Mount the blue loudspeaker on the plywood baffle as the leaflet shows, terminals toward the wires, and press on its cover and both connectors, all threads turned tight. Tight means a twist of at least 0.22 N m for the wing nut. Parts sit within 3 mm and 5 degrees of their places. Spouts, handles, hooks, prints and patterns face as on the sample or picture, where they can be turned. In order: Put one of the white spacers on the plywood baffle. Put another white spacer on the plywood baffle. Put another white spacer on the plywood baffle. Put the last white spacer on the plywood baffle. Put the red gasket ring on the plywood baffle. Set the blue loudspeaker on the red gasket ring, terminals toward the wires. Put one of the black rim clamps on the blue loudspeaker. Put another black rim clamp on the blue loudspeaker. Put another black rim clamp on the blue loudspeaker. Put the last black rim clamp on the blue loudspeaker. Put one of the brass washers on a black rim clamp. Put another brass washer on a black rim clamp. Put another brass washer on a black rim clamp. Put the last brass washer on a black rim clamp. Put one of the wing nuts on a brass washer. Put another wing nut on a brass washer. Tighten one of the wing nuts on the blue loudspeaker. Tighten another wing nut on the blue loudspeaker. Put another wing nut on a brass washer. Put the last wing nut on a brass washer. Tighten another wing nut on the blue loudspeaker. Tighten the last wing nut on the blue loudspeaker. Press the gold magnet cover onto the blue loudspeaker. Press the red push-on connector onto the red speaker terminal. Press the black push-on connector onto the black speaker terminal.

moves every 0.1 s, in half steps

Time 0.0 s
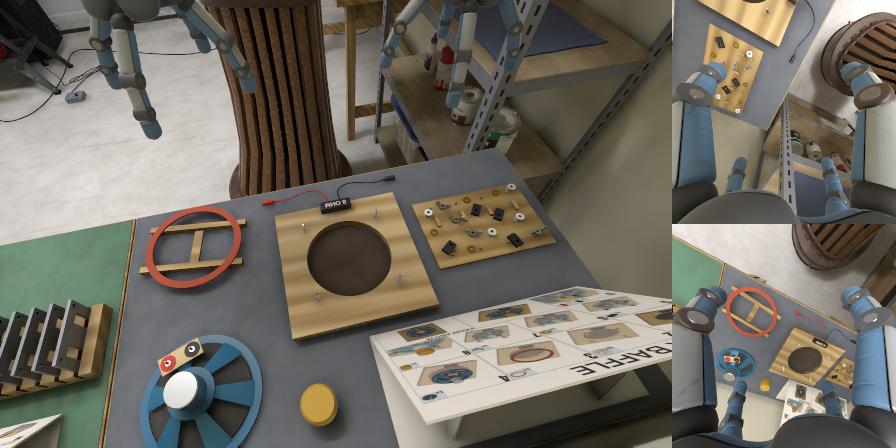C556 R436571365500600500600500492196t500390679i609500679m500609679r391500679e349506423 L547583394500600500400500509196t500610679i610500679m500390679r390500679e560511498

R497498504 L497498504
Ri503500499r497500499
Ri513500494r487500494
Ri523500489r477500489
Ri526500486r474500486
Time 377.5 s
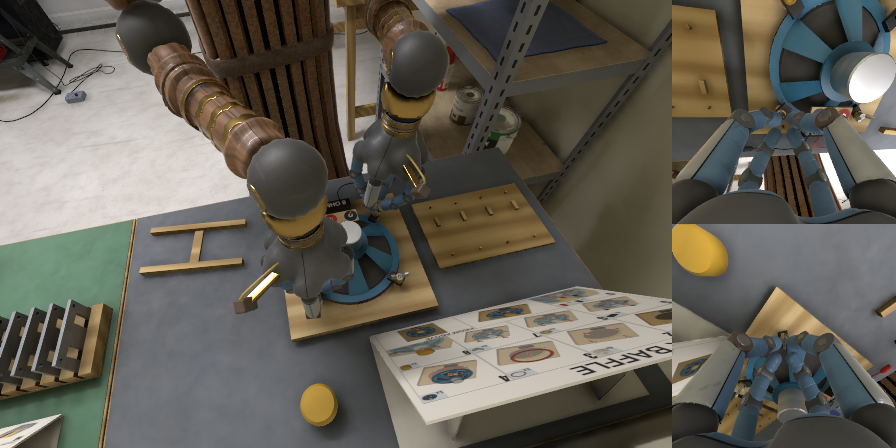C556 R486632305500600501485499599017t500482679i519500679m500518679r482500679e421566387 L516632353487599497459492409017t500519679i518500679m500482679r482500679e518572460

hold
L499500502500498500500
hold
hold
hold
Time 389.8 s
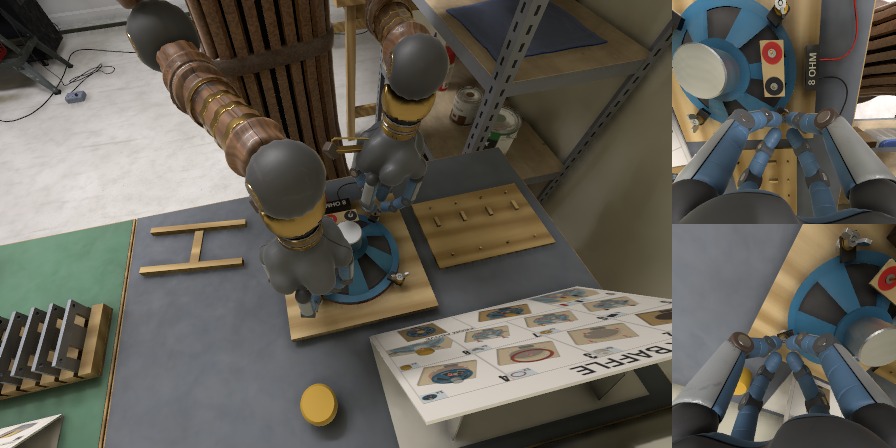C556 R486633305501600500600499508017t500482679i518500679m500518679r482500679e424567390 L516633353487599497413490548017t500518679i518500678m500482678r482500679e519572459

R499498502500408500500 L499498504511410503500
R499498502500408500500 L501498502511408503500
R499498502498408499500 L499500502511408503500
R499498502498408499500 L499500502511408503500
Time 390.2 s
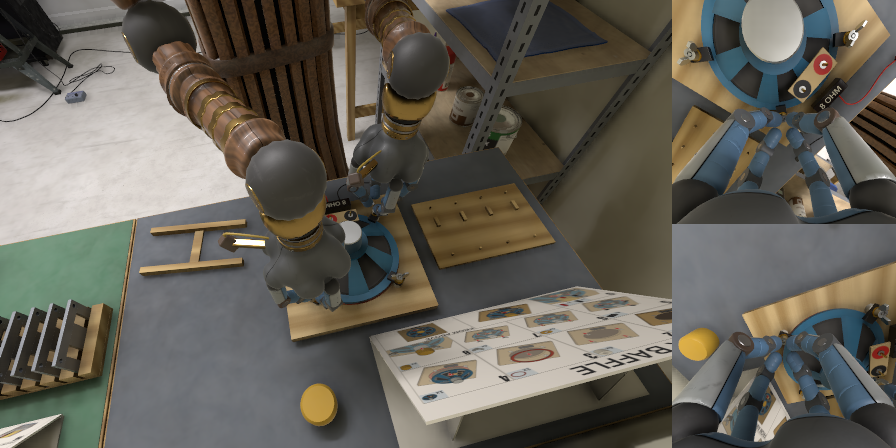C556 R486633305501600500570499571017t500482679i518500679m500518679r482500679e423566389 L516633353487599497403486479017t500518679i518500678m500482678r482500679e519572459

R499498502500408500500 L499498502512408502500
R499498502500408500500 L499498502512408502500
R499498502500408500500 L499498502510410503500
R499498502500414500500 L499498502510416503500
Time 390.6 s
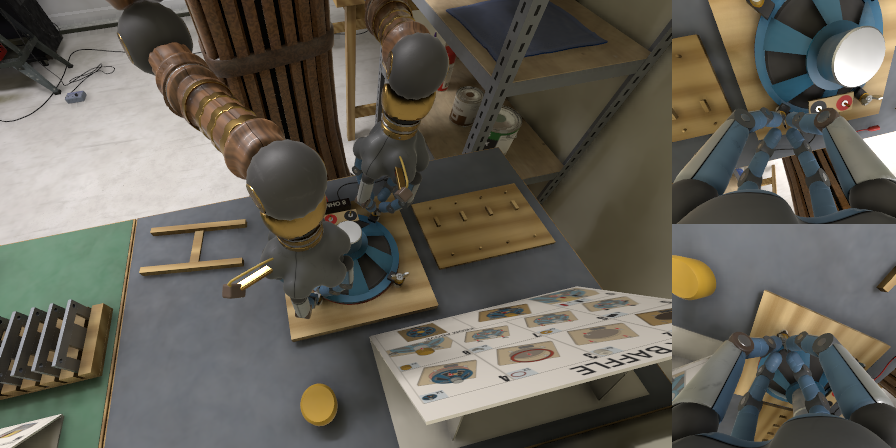C556 R486633305500600501506499600017t500482679i518500679m500518679r482500679e421566387 L516633353487599497441490420017t500518679i518500678m500482678r482500679e519572459

R501498502500448500500 L499498502506448502500
R499498502500484500500 L499500502502482501500
hold
hold
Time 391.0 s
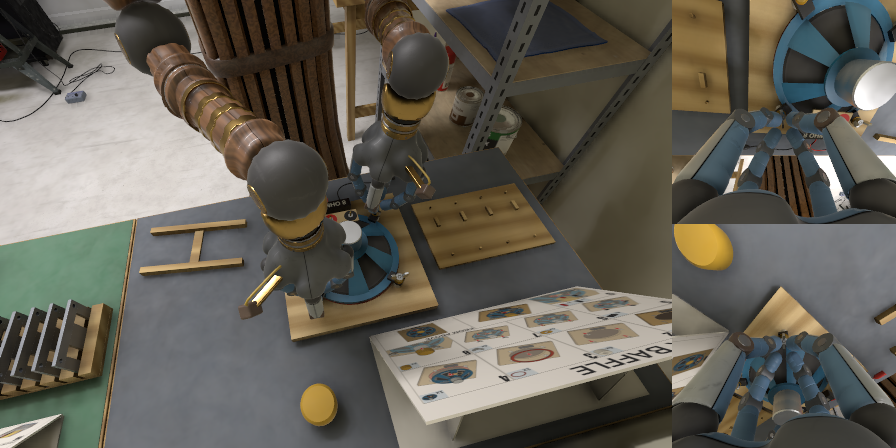C556 R486633305500600501482499598017t500482679i518500679m500518679r482500679e421566387 L515633353487599497462492408017t500518679i518500678m500482678r482500679e519572460

hold
hold
hold
R499524502498494499500 L499522502500492500500
R499546502498490499500t500503500i497500500m500497500r502500500 L499544502502486501500t500497500i498500500m500502500r502500500
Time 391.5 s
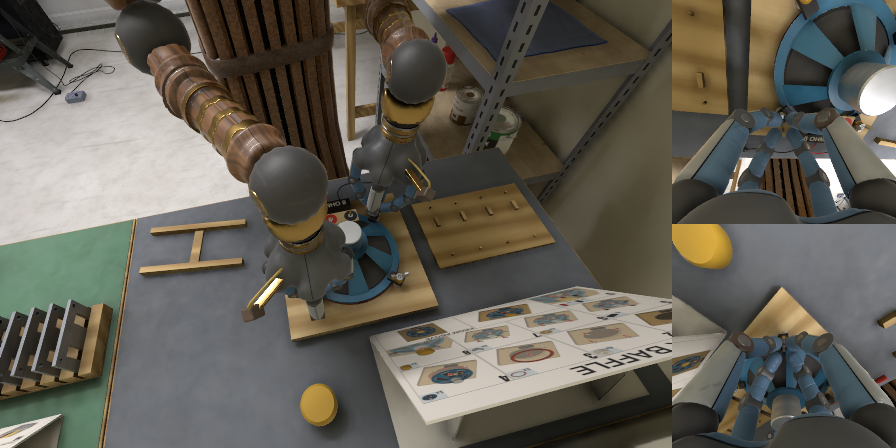C556 R486637305500600500479500598017t500482679i518500679m500518679r482500679e421566387 L515636353487599497466492406017t500518679i518500679m500482678r482500679e518572460

R499534502t500505500i495500500m500494500r504500500 L499534502502490501500t500495500i496500500m500504500r505500500
R500510500t500505500i494500500r505500500 Lt500495500
R499500502500500500500t500501500i497500500r505500500 L499500502t500495500i498500500m500504500r505500500
Rt500503498i494499497m500493496r504500498 L499500504t500499500m500501500r501500500
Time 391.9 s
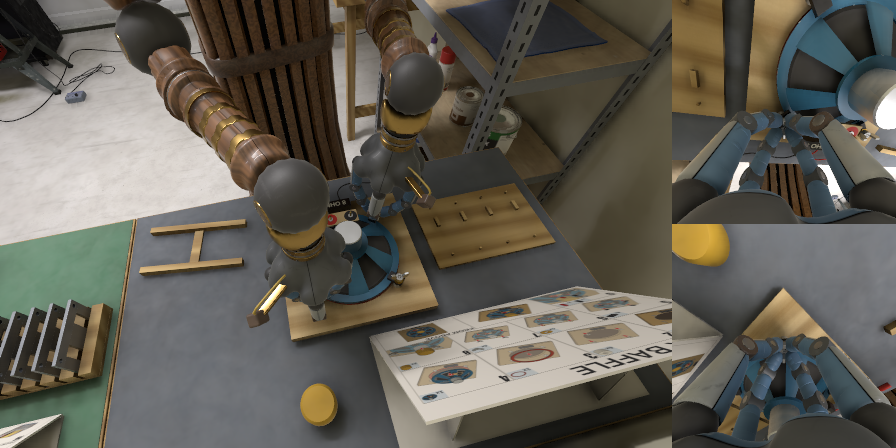C556 R486639305500600500478500598011t500485680i515500680m500515680r485500680e421566387 L515639353487599497468493405010t500514680i516500679m501484679r486500680e519572460

Rt500509494i486499491m500485491r512500492 Lt500494496i491500495m500509495r508500495
Rt500515491i479500486m500478486r520501487 Lt500488492i482500490m499517490r516499490
Rt500516490i478500485m500478485r521501486 Lt500484489i477500485m499521486r521499486
Rt500515491i479500486m500478486r520501487 Li479500486
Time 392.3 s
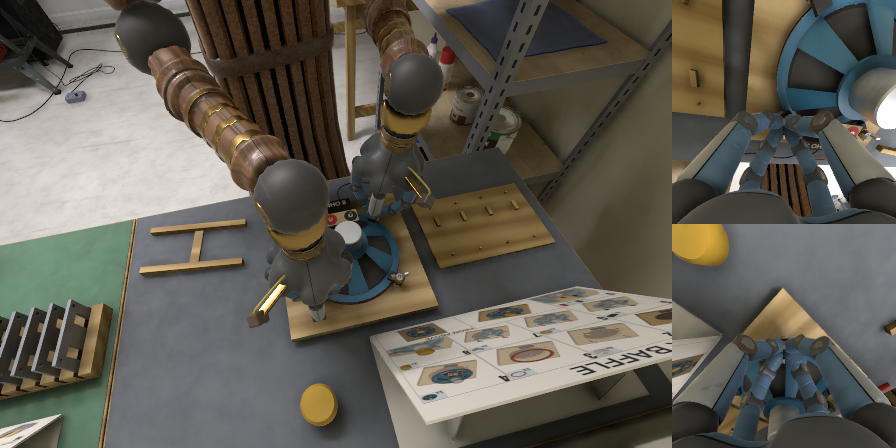C556 R486640305500600501478499598007t500487678i513500678m501513678r487499678e421566387 L515639353487599497468493405006t500512678i513500678m501487677r490502677e518572460

Lt500486491i479500487m500519488r519499488
Ri480499487r519501488 Li480502488m500516491r514497492
Rm499480487 Li482503489m499514492r516498490
hold
hold
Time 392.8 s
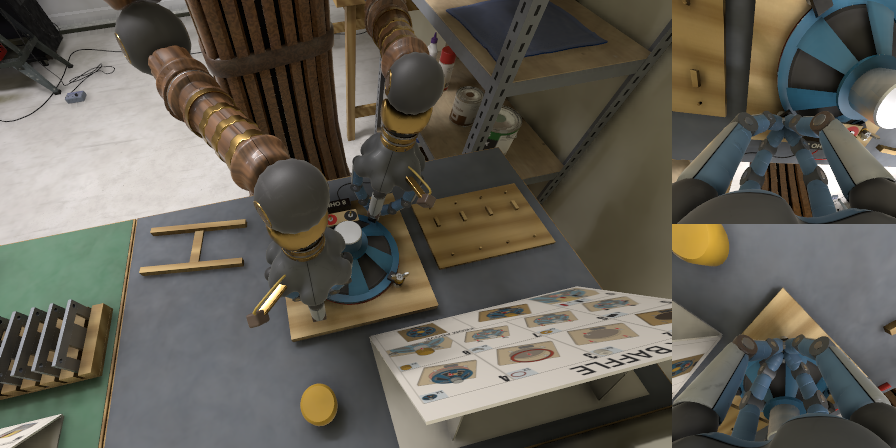C556 R486639305500600501478499598003t500487678i512501678m502510676r488498677e421566387 L516639353487599497468493405004t500513678i512499677m500489676r491502676e519572460

Rt500514492i481499488m497483490r517502489 L499500502494540498500
Ri481498488m496486492r513503492 L499500502490580497500
Ri480497487m496485491r516502490 L498500501489592497500i481504488r517498489
R501502502500502500500 L499500502486594498500m501514492
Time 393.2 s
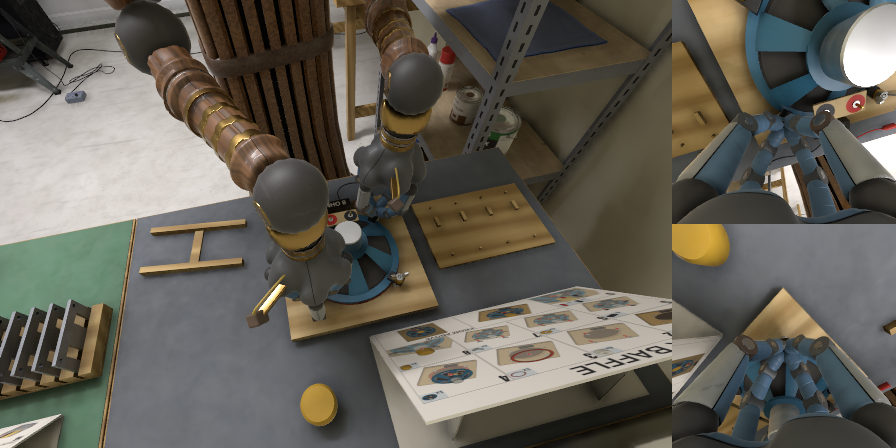C556 R486639305500600501478499598003t500487678i513500678m501510676r490498676e421566387 L516639353487599497422488438004t500513678i512499677m500490676r490502676e519572459

R501502502500534500500 L499502502486594498500
R499502502498572499500 L499502502489592497500m500516490
R499502502498590499500 L499502502489594497500
R499502502500596500500t500515491i479497487m497486492 L499502502486594498500
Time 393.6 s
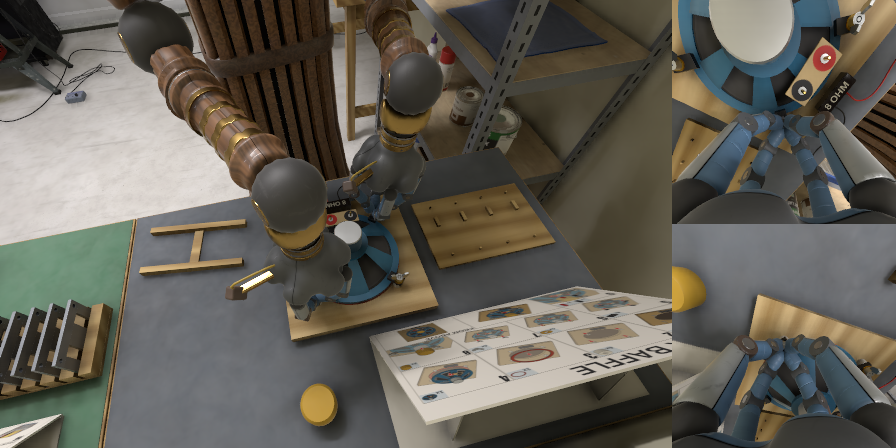C556 R486639305501600500531499595003t500487678i513500678m501509676r490498676e422566388 L516639353488599498401488507003t500512678i512499678m500490676r490502676e519572459

R501502502499596502500 L499502502486592498500
R501502502499596502500 L499502502488594498500
R499502502500596500500 L500502500488594498500i480501487
R499502502500596500500i479497486m496487493 L498502499486594498500
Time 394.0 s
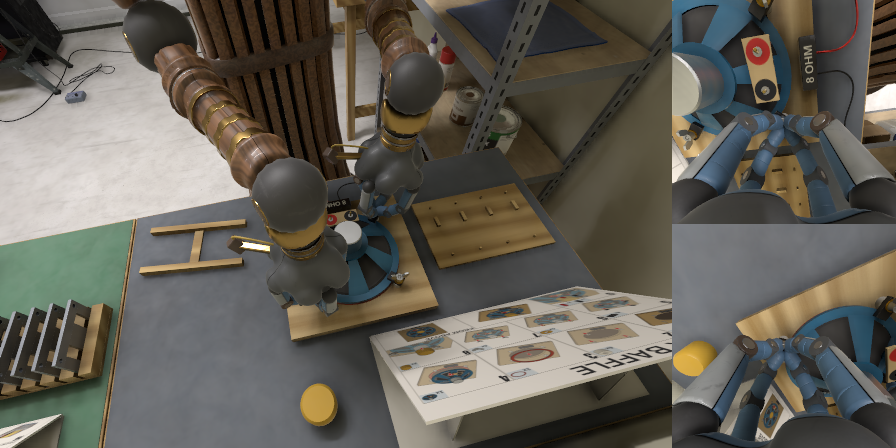C556 R486639305501600500587499549003t500487678i513500678m501509676r490498676e423566389 L516639353487599498431493572003t500512678i513498678m500490676r490502676e519572459

R499502502500596500500 L498502501486594498500
R499502502500596500500 L499502502488592498500
R499502502499596502500 L499502502488592498500i480502487
R499502502499596502500t501515490i478496486m495488493 L499502502486594498500
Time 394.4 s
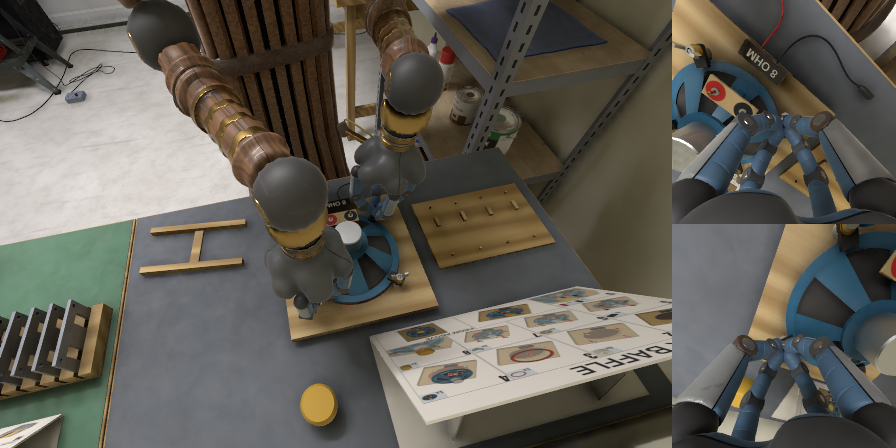C556 R486639305500600500598500478003t500487678i513500678m502509676r490498676e424567390 L516639353487599498495502600003t500512678i513498678m501490676r490503676e519572459

R499502502500596500500 L499502502486594498500i480503487
R499502502500596500500 L499502502488594498500
R499502502500596500500 L499502502488594498500
R499502502500596500500t501516490m498482489 L499502502486594498500r517496489
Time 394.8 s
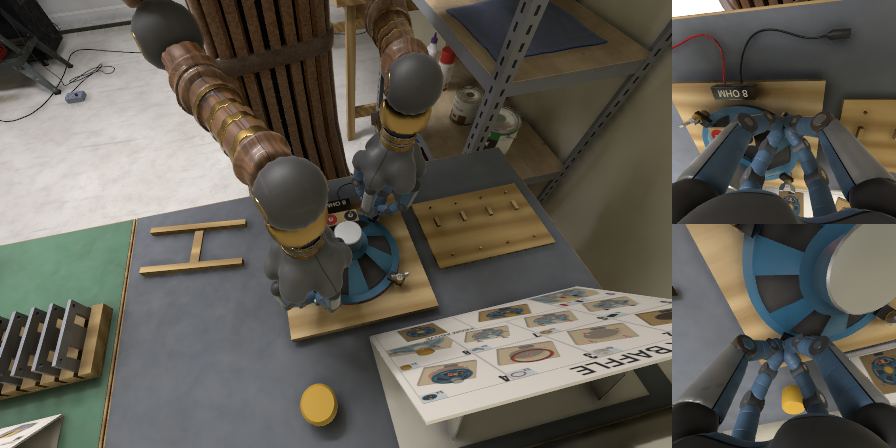C556 R486639305501600499558499419003t500487678i513499678m502509676r491499676e425567391 L515639353488599498563510577003t500512678i513497678m500489676r490504676e519572459

R499502502502596501500 L499502502486594498500
R499502502502596501500 L500502500488594498500i481504488
R499502502500596500500t501516490i479501486r515501490 L500502500488594498500i481506488r518494489
R501502502500596500500 L500502500488594498500i481508488
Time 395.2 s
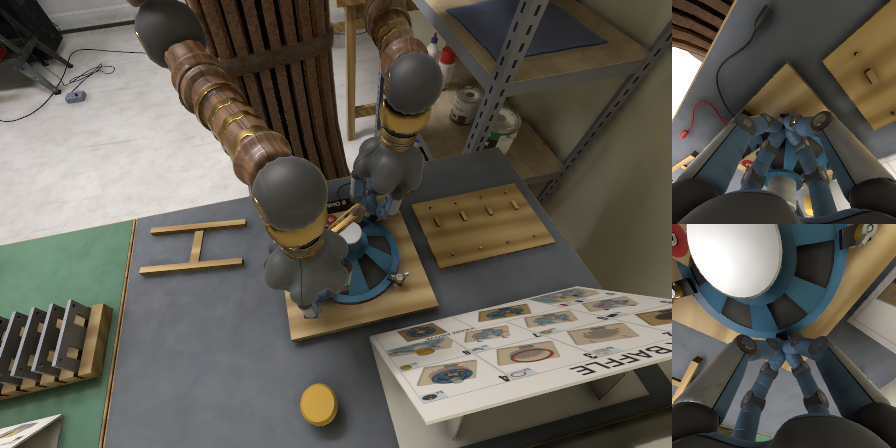C556 R486639305500600499489499401003t500486679i511499677m506509677r492499675e427567392 L516639354488599498598512515003t500513678i512493677m498490676r489505676e519572459

R503502503500598500500t500515491i481501488 L498502499486594498500r518495489
R502504501502598501500 L498502499486594498500i481510488
R502504501502596501500 L498502499488594498500
R502504499500578500500 L498502499490576499500i482507488
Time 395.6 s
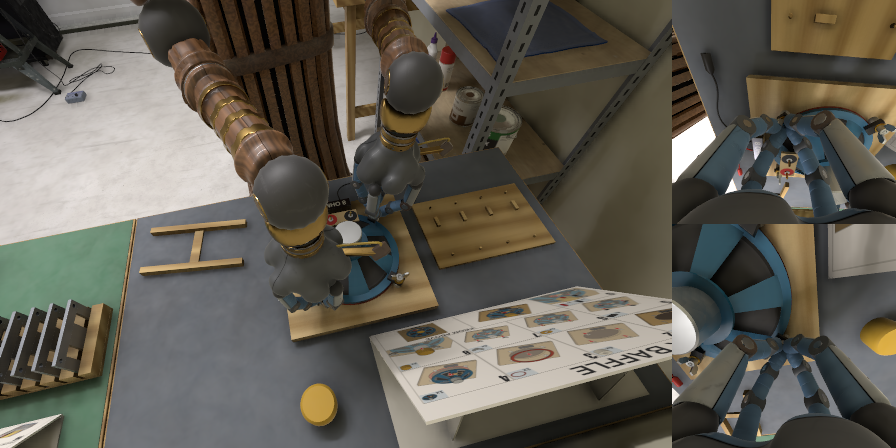C556 R486639306500600500427500431004t500486679i512499677m507509677r493500674e428567393 L516639354488599497585509448004t500514679i511492677m497490676r489506677e519572459

R502504499500552500500 L498502499494550500500
R503504497500538500500 L498502501496536499500
R501504496502536501500 L496502501494534498500
R501504496502534501500 L496502501494534498500
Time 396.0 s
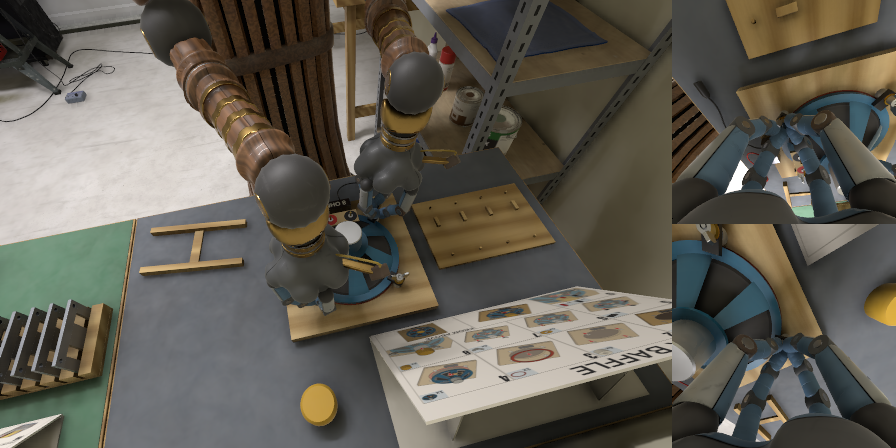C556 R486639306499600500411499454005t500486679i512497678m509510677r494500674e429567393 L516639353488599497567506426005t500515679i510489676m495490676r489508677e519572459

R500500500500498500500 L500500500500498500500
Rm490481488r509500494
Li483510490
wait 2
Lt500484491
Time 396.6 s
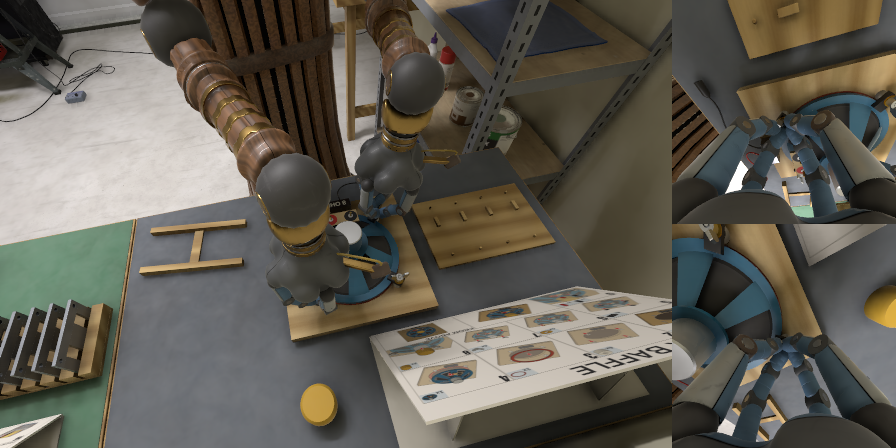C556 R486639306499600499413499450005t500486679i512496677m509510677r496500673e428567393 L516639353487599497570507429005t500514679i510490676m496490676r489506677e519572459

R498500499500522500500 Lt500486492i486510491m504513491r516493490
R498500499500560500500 Lt500497500i501511503m504494503r500493502
R498500499501572498500 Lt500496500m503494503
R499500498501544498500 L498500501i500511502r500492502
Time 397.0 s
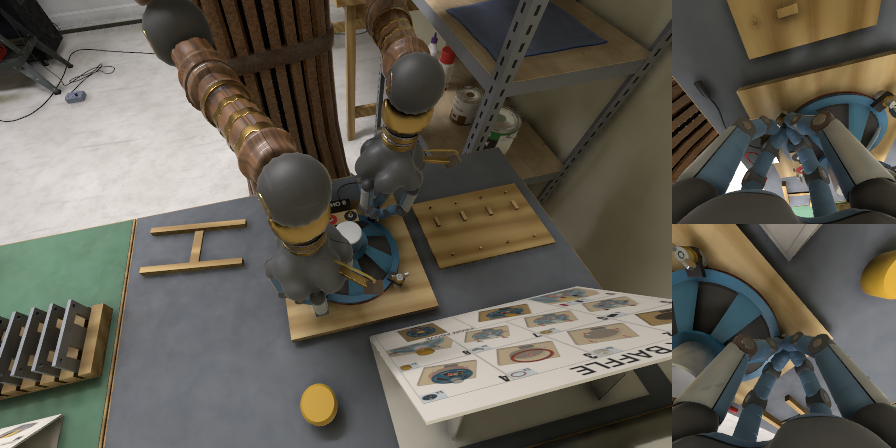C556 R486639306499600500402499480004t500486679i513495678m512510677r498501672e429567394 L516639353487599497570507429009t500515681i511489678m496487677r488506678e519572459

R498500501500492500500 L499500502500500500500t500493498i497511501r502492501
R498500499 Lt500492498
Li496511500r503492500
L498502501t500494495i496512497m503504498r503492497
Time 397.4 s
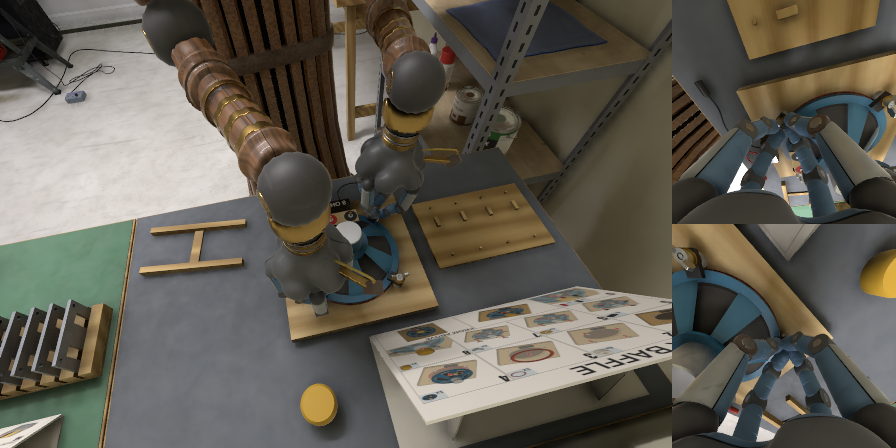C556 R486639306499600499403499476004t500486679i513495678m511509676r497501672e429567394 L516638353488599497570507429011t500514682i511489680m496484679r489505680e519572459

Lt500493495i494512497m503506498r504492497
R498500501500506500500 L498502501500504500500i494512497r504492497
R498500501500526500500 L498500501496534499500m503505498
R498500501501548498500 L498500501492564498500
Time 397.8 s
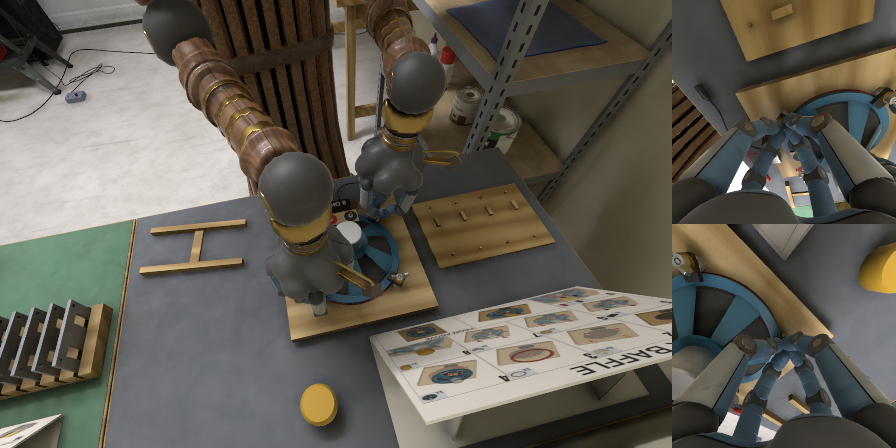C556 R486639306498600499401498483004t500486679i514495678m512509676r498501671e429567394 L516639353488599497563506422008t500515681i511487679m495487678r489506679e519572459

R498500499501540498500 L498500501492550498500i495514498r503491498
L497502503496520499500t500493496m503502499r503490498
L497502503500506500500t500493496r502489498
Lr502488498
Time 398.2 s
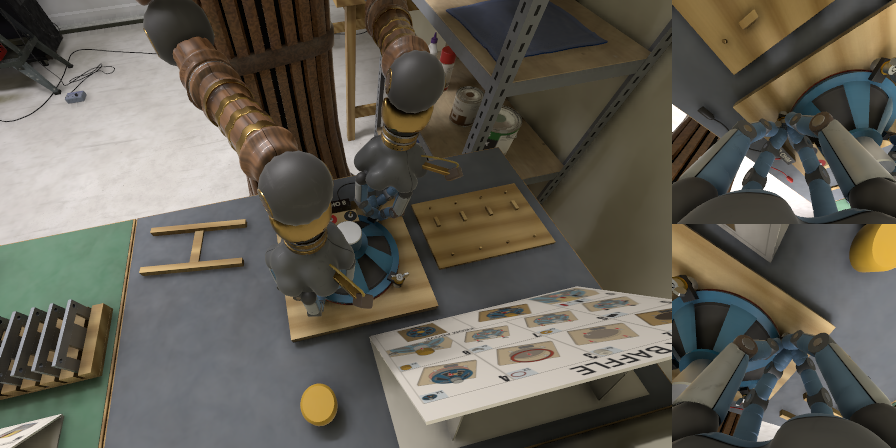C556 R486639307499600500400499499003t500487678i515494679m515509676r502502669e429567394 L516639353488599497545502411008t500516681i510485678m494488677r488508678e519572459

R497500497500502500500t500517489i472506483m485479486r506498495 L497502503502498501500t500493496
R497500497500470500500t500528480i459506468m485465471r519498483 L497500503504468501500i497516499r501487499
R497500497500434500500t500534473i450505456m487457460r527498473 L497500503508432502500t500494496i497513498m501501499r501490499
R496498499501440498500t500530477i455505463m488461465r522498479 L498500501508438502500t500496497i498512499m501500500r500491500
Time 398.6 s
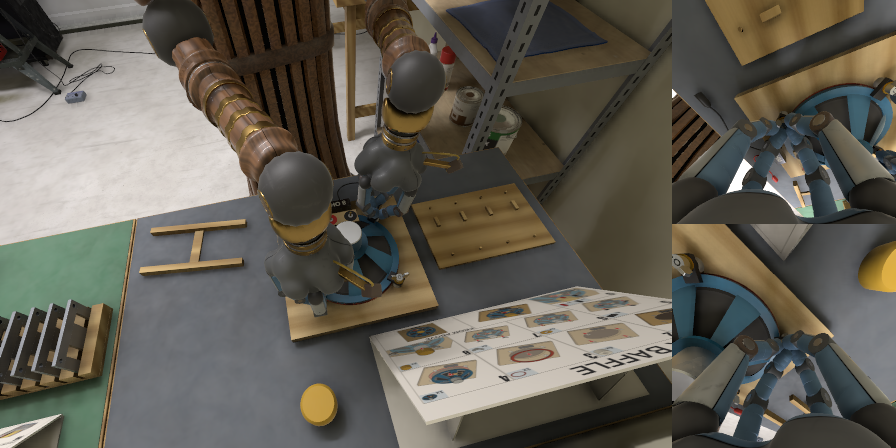C556 R486639306499600499404498473000t500488678i515495678m514508675r502502668e429567394 L516639353488599497567506426006t500514680i511488678m495488677r488506677e519572460

R498498501501472498500t500514490i475504483m489479484r504498496 L498500501504472501500t500503499i504510500m501495501r493491501
Rt500496499i498504497m489503499r484498508 Lt500510500i511509501m501491502r487491502
Rt500491501i506504501m490513504r477498511 L498500501500498500500t500511500i512509501m501491502r485491502
Rt500491501i506505500 Lt500507500i512510501m502494501
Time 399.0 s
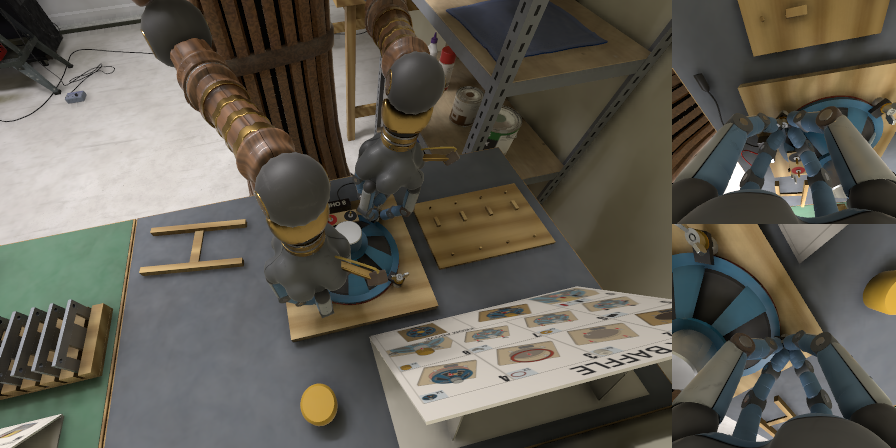C556 R486639306500600499408499461009t500483678i517497678m509512675r494500672e428567394 L516639353488599497576508435022t500522679i517491677m495481679r480504677e519572459

Rt500493501i505504501m492510504r484500507 Lt500502500i509511502m502497500r493492502
Ri502501500m491506502r494500502 Lt500499500i506512502m502499500r500495501
Rt500501500m493504501r498500500 Lt500498500i501509501m502500500r503499500
Rm492503501 Lt500498500i498505500r506501500
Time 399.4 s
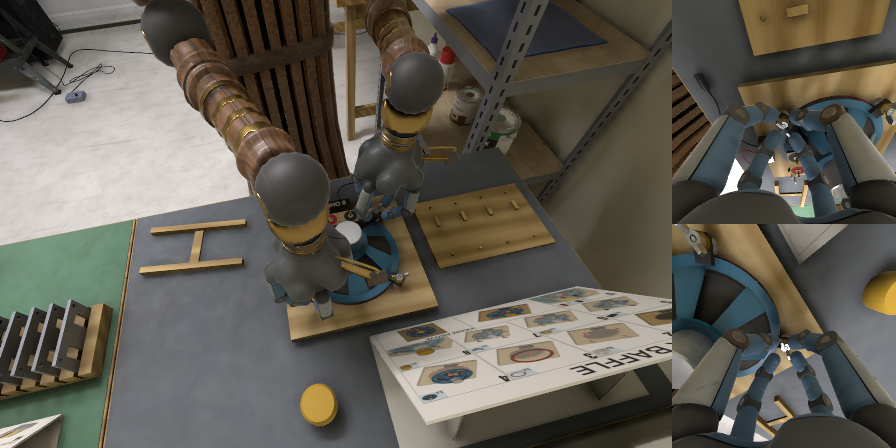C556 R486639306500600499408499461025t500477679i521500679m505522679r479500679e428567394 L516639353488599497576508435026t500524679i526503680m498478679r473496680e519572459

Rm491502500 Li496498499r507503499
Rm491500500 Lt500499500i496496499m501500500r508504499
Rt500503499i495500498m497492497r505500498 Lt500499500i495496499r509504498
Rt500507496i489500494m502484492r511500494 Li494496499r510505497
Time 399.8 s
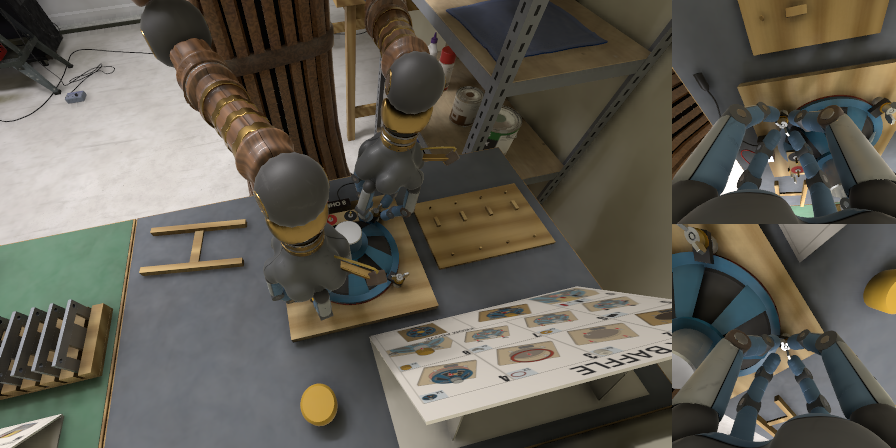C556 R486639306500600499408499461026t500479678i520500678m496525680r480500678e428567394 L516639353488599497576507435024t500522679i525503680m499479679r475497682e519572459

Rt500500501i501500501m504496499r500500501 Li493495498r510505496
R502486501m503497499 L501490502i492495497r511505495
R504468501t500494503i508500504m504498500r493500504 L501474502i492495496m501500500r512505494
R504452487498502499500t500492500i510500501m503503498r490500501 L507456517500494500500t500505500i497496496m501494500r505502495
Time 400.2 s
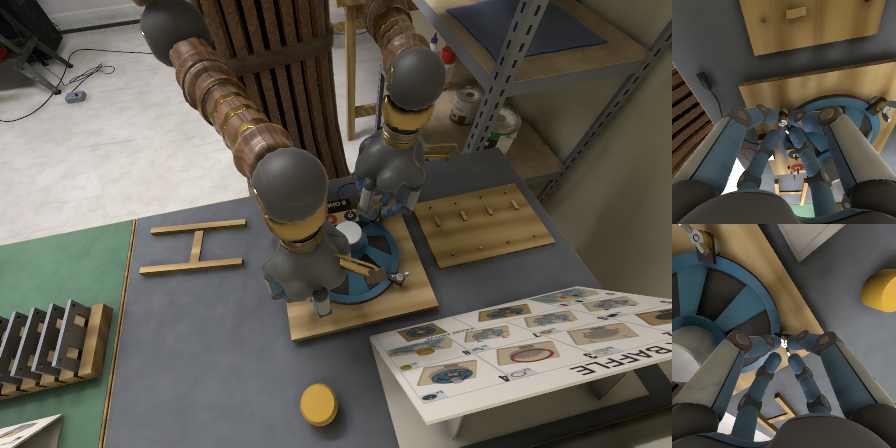C556 R486636306500600499408499461024t500479679i520500679m500522680r480500679e428567394 L516636353488599497576508435024t500522679i523499680m500479679r482503678e519572459

R503442463497504497500t500487500i513500500m501511499r487500500 L518444537500482500500t500506500i501498497r495499498
R502446432495508494500t500484500i516500500m499517500r483500500 L533446562499468502500i507501500r489497502
R503458407494510494500t500483500i518500500m499519501r482500500 L546456583501456502500i506502502r490497503
R503474392492512491500r486500500 L553464593501450502500i505502502
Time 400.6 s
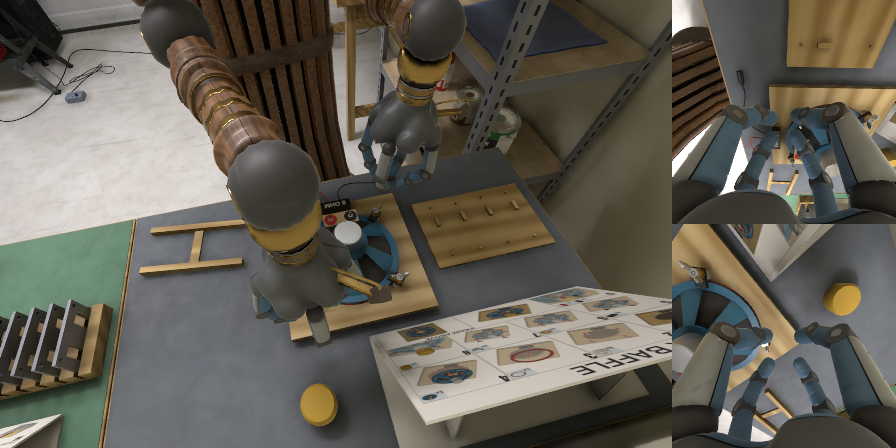C556 R487625292503600496406501466056t500462679i537500679m501537679r464500679e433563385 L523625366488599494588508454035t500527679i525498678m500473679r475501678e516572472

R505488389491514489500 L556468597501450504500
R504502397490512491500t500498500 L551474593501452504500i501501500
R503512409490510491500 L546482583501458502500
R501514435492508493500 L535488565503468503500
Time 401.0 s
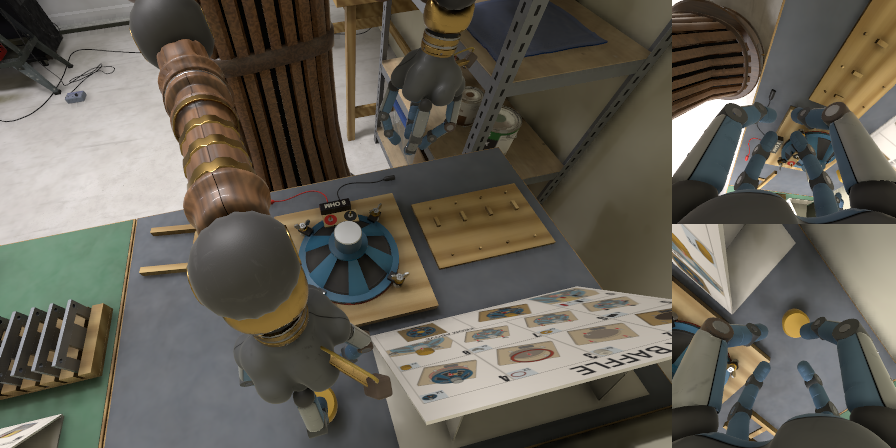C556 R488625268509599490403507475069t500456679i544500679m500544679r455500679e438556371 L535619385488599488599511488035t500528679i527500679m500473679r473500679e509570489

R498514464495504496500 L524492545501476502500
R501514484 L515494527502486501500
R500508494496502499500
R499504498
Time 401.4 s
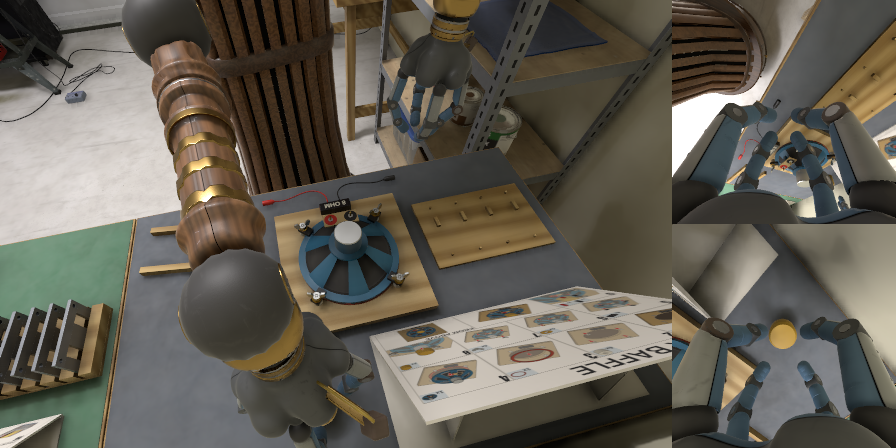C556 R488628262511599488403508477069t500456679i544500679m500544679r455500679e439553367 L538617391488599488599512500035t500528679i527500679m500473679r473500679e506569494

hold
hold
hold
hold
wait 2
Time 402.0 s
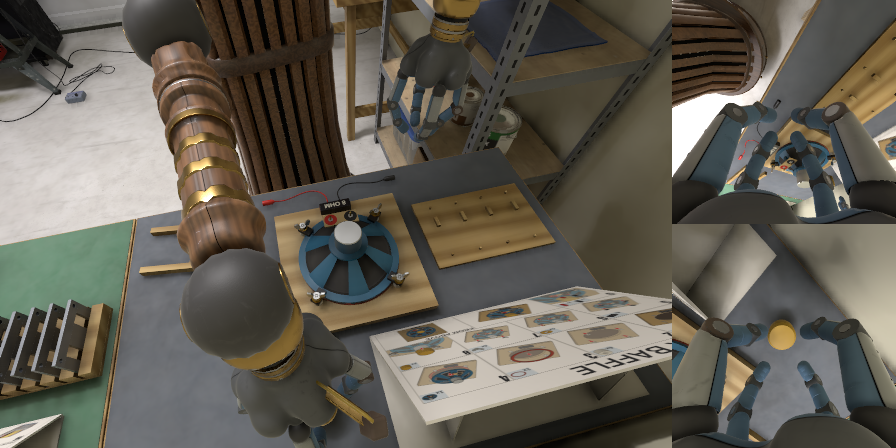C556 R488628262511599487403508477069t500456679i544500679m500544679r455500679e439553367 L538618391488599488599512499035t500528679i527500679m500473679r473500679e507569493

R498490501501498498500
R496486499
R496494499
R498504501 L499500502
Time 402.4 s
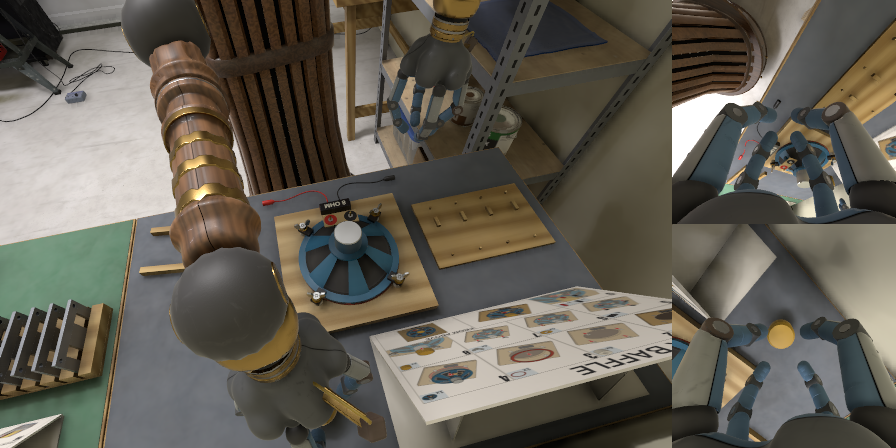C556 R488627261512599487403508477069t500456679i544500679m500544679r455500679e439553367 L538618391488599488599512499035t500528679i527500679m500473679r473500679e507569493

R499508502
R499504502
R499500502
hold
hold
